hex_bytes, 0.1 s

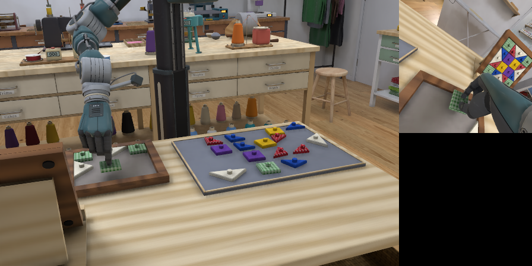R -232 389 836, 3 100 -1, 13 -2 -99, 1, tips 14 34 124, 17 56 125, 7 45 63, -10 43 56, -22 41 51. Base. Camera 458, -1 36 93, 100 2 0

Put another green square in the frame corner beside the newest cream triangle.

76E80C818800800800FFF800800800800800800800800800800800800800800800800800800
